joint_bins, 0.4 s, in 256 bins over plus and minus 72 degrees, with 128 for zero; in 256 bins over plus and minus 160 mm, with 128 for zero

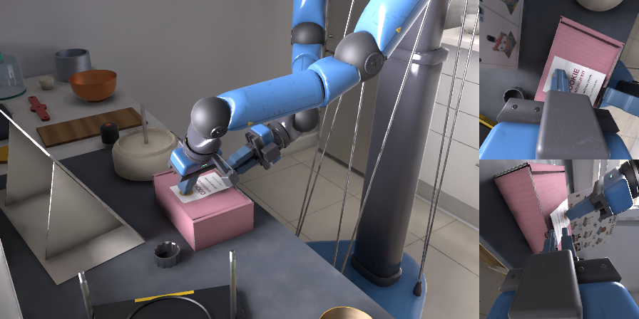R joints -50 -1 77 -72 -50 -1, 498 30 898, 92 -3 -38, 38 -1 92, 13. L joints -9 29 54 27 -76 -77, 610 28 892, 7 -47 -88, -99 -15 0, 0. Torso joints 795. Base. Camera 955 801 1421, -47 -74 -48, -84 54 -1

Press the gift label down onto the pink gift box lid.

128 126 137 137 125 118 1 128 128 128 128 128 128 0 128 128 128 128
